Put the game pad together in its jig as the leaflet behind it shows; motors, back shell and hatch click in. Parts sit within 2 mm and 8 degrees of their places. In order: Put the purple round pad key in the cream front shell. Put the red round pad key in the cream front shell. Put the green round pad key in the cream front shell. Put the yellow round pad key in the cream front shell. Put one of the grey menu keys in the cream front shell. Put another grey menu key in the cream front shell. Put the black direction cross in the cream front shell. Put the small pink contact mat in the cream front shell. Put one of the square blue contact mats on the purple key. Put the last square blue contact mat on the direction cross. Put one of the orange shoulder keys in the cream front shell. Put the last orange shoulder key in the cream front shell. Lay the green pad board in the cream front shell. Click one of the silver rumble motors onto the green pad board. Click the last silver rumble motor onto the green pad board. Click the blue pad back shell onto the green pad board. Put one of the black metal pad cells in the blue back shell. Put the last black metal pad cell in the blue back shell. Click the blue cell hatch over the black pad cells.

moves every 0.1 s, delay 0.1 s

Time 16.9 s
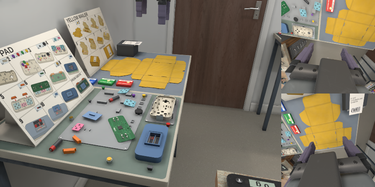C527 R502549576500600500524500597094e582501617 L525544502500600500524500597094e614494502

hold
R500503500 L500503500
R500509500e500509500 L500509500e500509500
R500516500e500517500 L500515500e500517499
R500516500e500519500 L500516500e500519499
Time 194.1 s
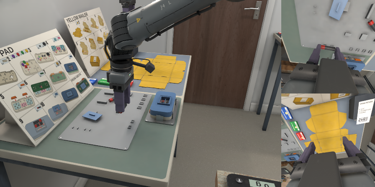C527 R486556570500600500523500597094e567511536 L489599425500600500526500596048e550498383

L543501525
L542500525501499500500
L542500526
L542500525500499500500
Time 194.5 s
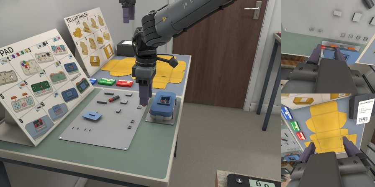C527 R486556570500600500523500597094e567511536 L508599436500600500525500597048e558495381

L536500521
L528501517500499501500
L517502511
L508503505
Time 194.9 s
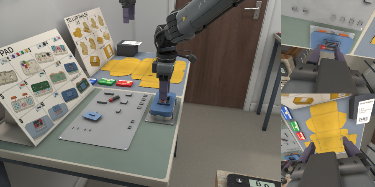C527 R486556570500600500523500597094e567511536 L526600447499600500523500597048e559493379

L502503502
L501503501
L500502500
L500502500
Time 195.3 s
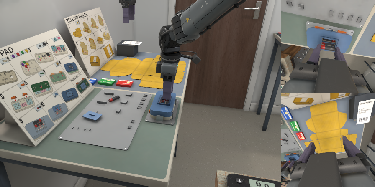C527 R486556570500600500523500597094e568511536 L527601447499600500523500597048e559494380

hold
hold
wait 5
L500501499
L500503499
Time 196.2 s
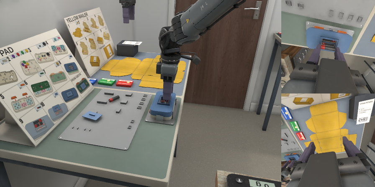C527 R486556570500600500523500597094e567511536 L527601447499600500523500597048e559494380

L500504500
L500504501
L500504501
L500504501e496502501
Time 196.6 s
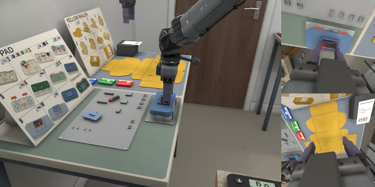C527 R486556570500600500523500597094e567511536 L527603447499600500523500597048e559495381

L500504501
L500505500
L500505500
L500505499
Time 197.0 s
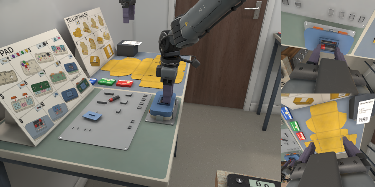C527 R486556570500600500523500597094e568511536 L527605448499600500523500597048e558495382

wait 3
L501501499
L501499499500500500510
L500499499500500500504
hold
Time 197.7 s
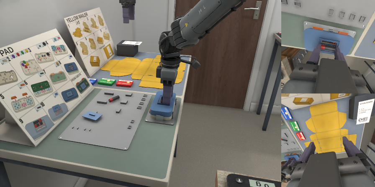C527 R486556570500600500523500597094e567511536 L527605448499600501524499597048e558495382

hold
hold
hold
hold
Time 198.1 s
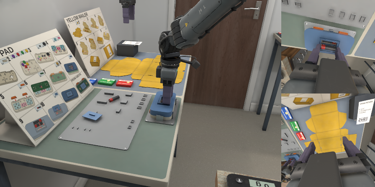C527 R486556570500600500523500597094e567511536 L527605447499600501523500597052e558495382

hold
L500497500
L500495501
L497493501500496500500
L493492503500490500500
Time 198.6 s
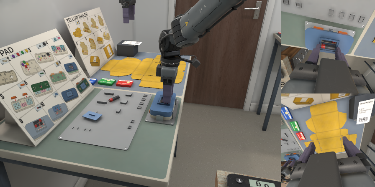C527 R486556570500600500523500597094e567511536 L526603448499600501521500598052e558495381

L486494505500480500500
L481497507500473500500
L487499506500481500500e499505508
Le479502491
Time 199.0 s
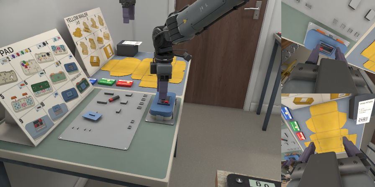C527 R486555571500600500523500597094e567511536 L520601451499600500490499600052e562497386

Le472500485
Le473499487
L500500501500499499506e474500490
L489500504500484499500e492504503
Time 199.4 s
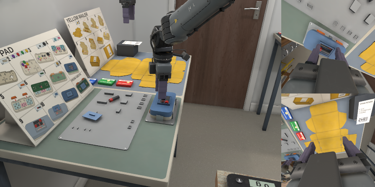C527 R486556570500600500523500597094e568511536 L520601450499600500489500599052e550497380

L476500508500466500500
L472501512500457500500
L470501511500455500500
L468500510500454500500
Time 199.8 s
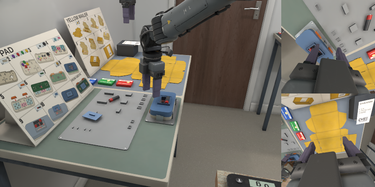C527 R486556570500600500523500597094e568511536 L508601454500600500435500576058e558502394

L468499511500454500500
L469499512500455500500e502511538
L469500512500456501500e495510536
L468500511500455501500e492508537
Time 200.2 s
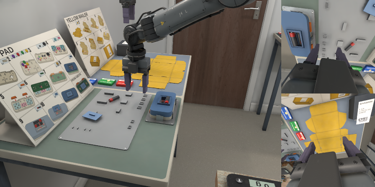C527 R486556570500600500523500597094e568511536 L494601459500600500401500515058e560507412

L468500512500455500500e488507538
L469501511500456500500
L470503510500458500500
L476507509499465500500
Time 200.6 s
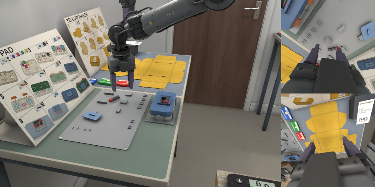C527 R486556570500600500523500597094e568511536 L482602464500600501410501455058e556509425

L482510507499474501500
L489510504500484501500
L496509501500493500500
L499506500
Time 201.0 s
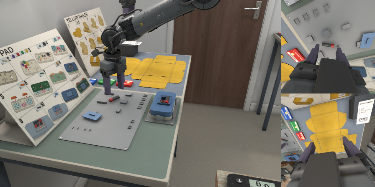C527 R486556570500600500523500597094e568511536 L475606466500600500431500427058e549509437

L499503500
hold
hold
hold
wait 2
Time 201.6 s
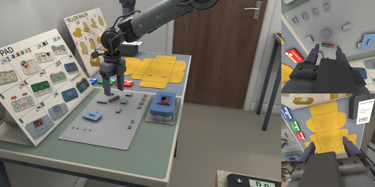C527 R486556570500600500523500597094e567511536 L475607466500600500431500427058e548509438

L500504500
L500508501
L500509501e495501500
L500510501
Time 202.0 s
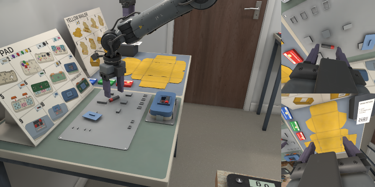C527 R486556570500600500523500597094e567511536 L475610467500600500431500427058e547510439

L500509499
L500507501
L500505500
L499503500
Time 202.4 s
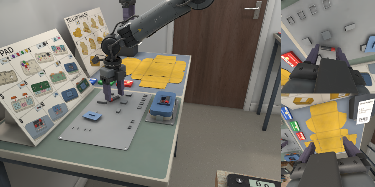C527 R486556570500600500523500597094e567511536 L475613467500600500431500427058e545510439

hold
hold
L501500499500500500494
hold
hold
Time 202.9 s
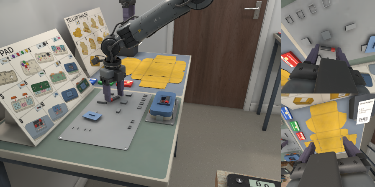C527 R486556570500600500523500597094e567511536 L475614467500600500431500427058e545510440

hold
hold
L500500500500501500494
hold
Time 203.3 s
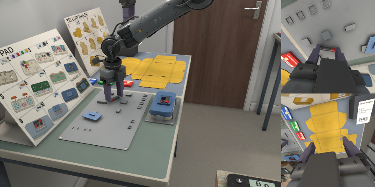C527 R486556570500600500523500597094e567511536 L475614466500600500431500427048e545510440

L500500500500500500494
hold
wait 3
L500496501
L500492501
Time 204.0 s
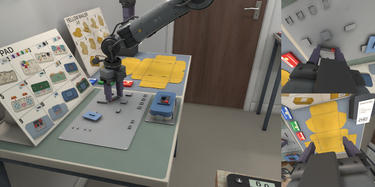C527 R486556570500600500523500597094e567511536 L475614466500600500431500428048e545510440

L501487499500501500500
L501482498500503500500
L506479497500511500500
L513479495500521500500
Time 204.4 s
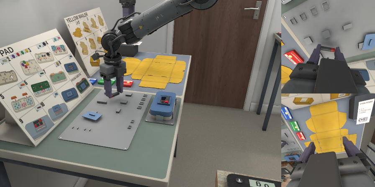C527 R486556570500600500523500597094e567511536 L475607466500600500428500431048e549510436

L521481492500532500500e518499465
L525485490500540500500e518497459
L528490489500544500500
L529495489500546499500
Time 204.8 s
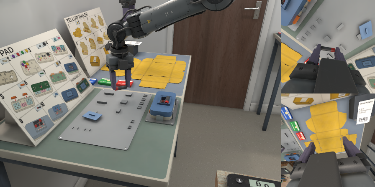C527 R486556570500600500523500597094e567511536 L485599462499600500403499476048e558508419

L529499489500547499500
L528500489500546500500
L528500489500546500500e500490462
L528500489500546499500e494489461
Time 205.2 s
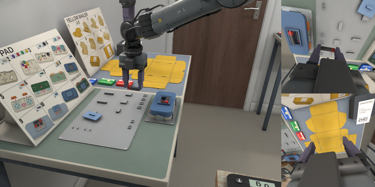C527 R486556570500600500523500597094e567511536 L498598458499600499412500547048e560504402

L528500489500546499500e489489462
L529501489501546499500e484488463
L528500489500546499500e479487464
L527500489500545500500
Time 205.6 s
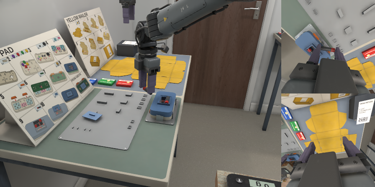C527 R486556570500600500523500597094e567511536 L511598453500600500465500594048e552499385

L524501491500538500500
L519503492500530499500
L511503496500519499500
L505504498500510500500
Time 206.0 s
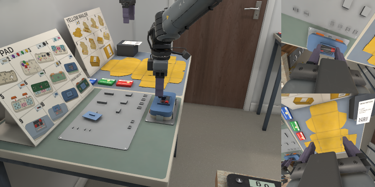C527 R486556570500600500523500597094e567511536 L520599449500600500515500599048e544495377

L503505500
L500504500
L500503501
L500502500
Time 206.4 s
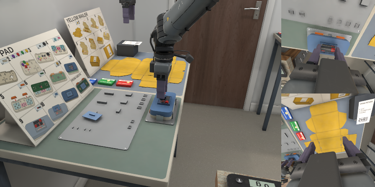C527 R486556570500600500523500597094e567511536 L521601449500600500524500597048e543495377

L500501500
hold
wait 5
L500501500
L500502500
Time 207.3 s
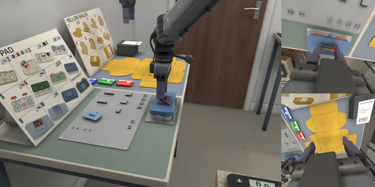C527 R486556570500600500523500597094e567511536 L521601449500600500524500597048e542495377

L500504500
L500505500
L500505500
L500504500
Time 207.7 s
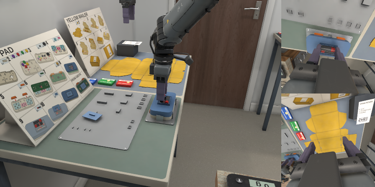C527 R486556570500600500523500597094e567511536 L521603449500600499524501597048e542496378

L500504500
L500505500
L500505500
L500505500
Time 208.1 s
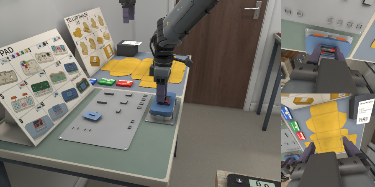C527 R486556570500600500523500597094e567511536 L521604449500600500524500597048e542496379

hold
hold
L500501500
L500500500500500500510
L500500500500500500504
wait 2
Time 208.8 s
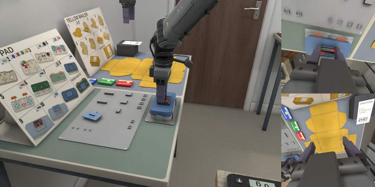C527 R486556570500600500523500597094e567511536 L521605449500600500524500597048e542497379

hold
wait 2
L500498500
L501496500500500500494
L501496499
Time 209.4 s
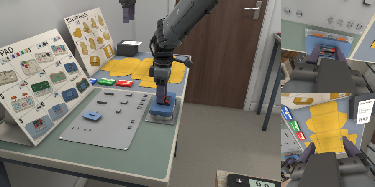C527 R486555570500600500523500597094e567511536 L521604449500600500524500597052e542496378

L502496499
L504497499
L506499499
L506500499500500500494
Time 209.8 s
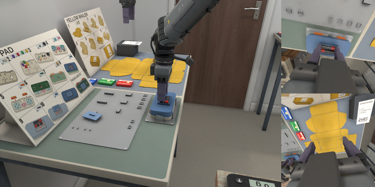C527 R486556570500600500523500597094e567511536 L522603448500600500524500597046e543496378

L505500499
L503501500500500500494
L501503500
L500504500501500500494
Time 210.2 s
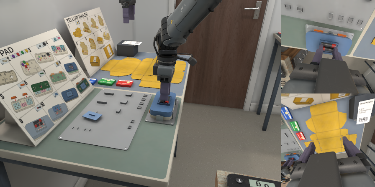C527 R486556570500600500523500597094e567511536 L524603448500600500524500597034e543495377

L500505500
L500506499500500500494
L500507500
L500510500499500500495
